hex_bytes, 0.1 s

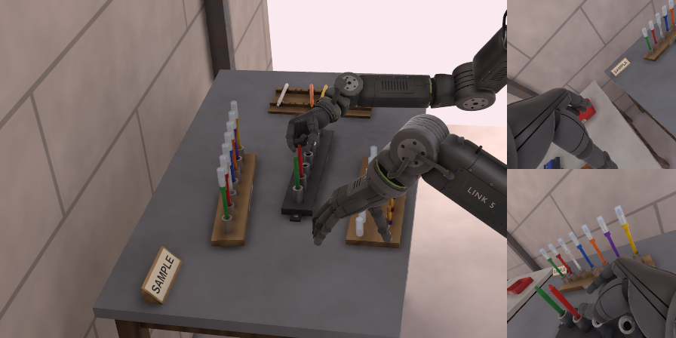R 13 1032 1598, -14 34 -93, -99 3 16, 9, tips 12 24 105, 13 55 105, 6 36 62, -8 34 55, -18 33 50. L 80 812 1006, 0 100 0, 97 0 -22, 81, tips 13 10 103, 18 -89 104, 3 -90 105, -11 -90 102, -24 -88 86. Base. Camera 1929, -5 56 83, 100 9 0

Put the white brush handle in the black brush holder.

7B482A75D7EA718806E60800800800800800800800800800800800800800800800800800800800800800000800800800800800800800800800800800800800800800800800800
